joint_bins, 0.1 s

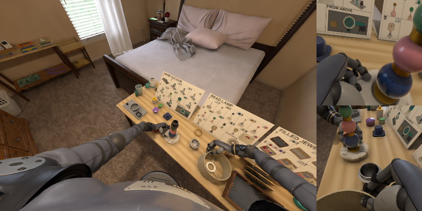R joints 11 54 -48 70 130 -50 -59, 362 -290 112, -37 53 -77, 82 57 0, 0, tips 16 40 124, 23 51 125, 5 51 125, -13 47 122, -27 49 109. L joints 30 3 -46 21 122 -45 -59, 481 -12 39, -33 -71 -63, -91 42 -1, 34, tips 17 -12 124, 16 -79 125, 6 -43 73, -10 -41 65, -21 -40 58. Torso joints 923. Base. Camera 123 12 857, 60 10 -79, 16 -99 0

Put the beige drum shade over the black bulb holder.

129 137 126 141 130 132 135 0 128 128 128 128 128 128 128 128 128 128 128 128 128 128 128 127 129 127 130 128 129 130 100 128 128 128 128 128 128 128 128 128 128 128 128 128 128 128 127 128 128 128
